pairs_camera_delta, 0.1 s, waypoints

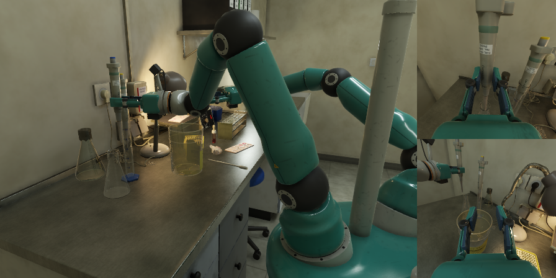R -11 -151 1061, -95 15 -28, -31 -43 85, 40. L -262 -109 825, -99 -5 15, 15 -30 94, 22. Camera 1343, -1 -95 -30

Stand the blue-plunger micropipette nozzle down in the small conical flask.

R: position x=+0 y=+0 z=+1 rotation rx=+0.3 ry=-0.4 rz=-0.3 | L: position x=-27 y=+40 z=+16 rotation rx=+0.7 ry=-0.1 rz=-0.9 grip=-22
